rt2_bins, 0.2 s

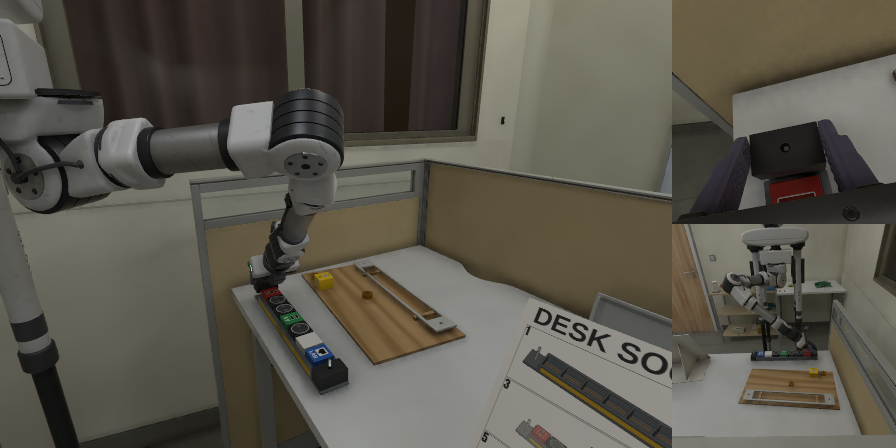R 591 213 65, 0 76 -65, 100 -2 -1, 57. Base. Camera 326 -648 480, 46 84 -29, 87 -49 -1

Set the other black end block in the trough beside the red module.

0 128 128 119 128 128 128 145 128 128 128
